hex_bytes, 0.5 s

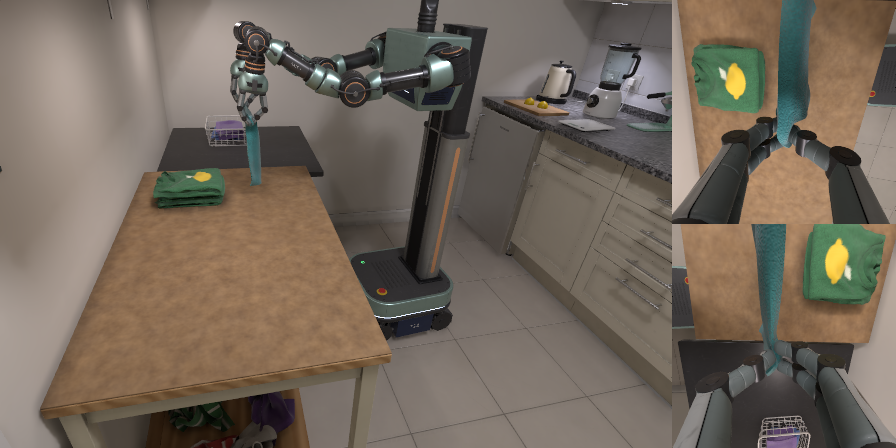R -324 354 1457, -10 99 -11, -93 -13 -34, 0, tips 0 -17 144, 12 -2 144, -12 -2 145. L -255 354 1252, -15 99 3, 95 13 28, 0, tips 0 10 145, 12 -3 148, -12 -4 147. Base. Camera 632, 3 50 87, 100 -5 0

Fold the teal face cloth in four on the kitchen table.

804802800800800800FFF8008008008008008008008008007FC7FF800800800800FFF80080080080080080080080080073341D7BA
